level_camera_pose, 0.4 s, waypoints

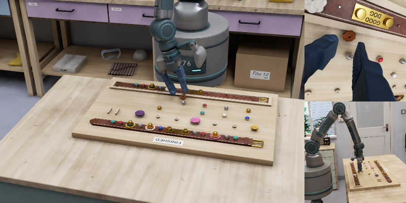R 90 820 1442, 29 95 -9, 92 -31 -26, 29. Camera 888, -2 51 86, 100 3 0
R523705611529595491592469474029

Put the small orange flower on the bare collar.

R525711611
